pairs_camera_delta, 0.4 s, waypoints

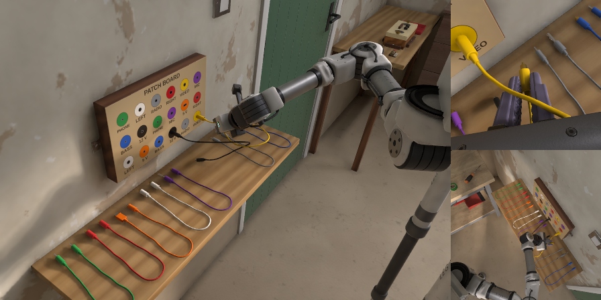R -9 -68 1160, -37 17 91, 88 -25 41, 12. Base. Camera 1608, 5 -79 -61

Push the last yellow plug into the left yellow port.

position x=-25 y=-59 z=-94 rotation rx=+2.1 ry=-14.2 rz=-9.8 grip=-12 | base forward=+0 left=+0 turn_left=+0.0
